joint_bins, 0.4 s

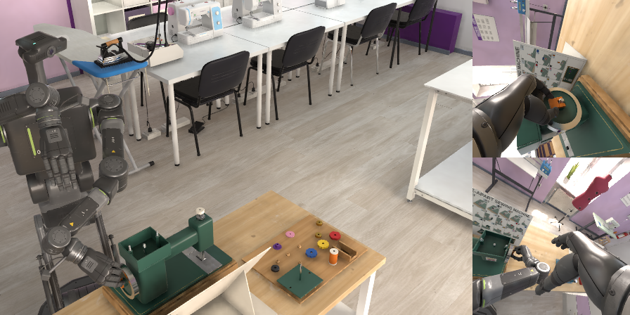R joints 119 12 -83 79 -99 94 -114, 505 7 536, 0 0 -100, 100 0 0, 96, tips 15 -12 123, 21 106 124, 4 106 125, -13 107 122, -28 104 102. L joints 74 -9 -85 42 24 -100 50, 592 77 187, -20 64 -74, -96 -27 2, 9, tips 15 -31 124, 15 -65 125, 7 -45 63, -10 -43 56, -22 -42 51. Torso joints 372. Base. Camera 1725 -48 1280, -77 36 -52, 43 90 -1

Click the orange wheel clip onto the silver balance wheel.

128 128 128 128 128 128 128 255 128 128 128 128 128 128 128 128 128 128 128 128 128 128 128 126 125 127 122 126 130 132 0 129 128 128 128 128 128 128 128 128 128 128 128 128 128 128 128 128 128 128
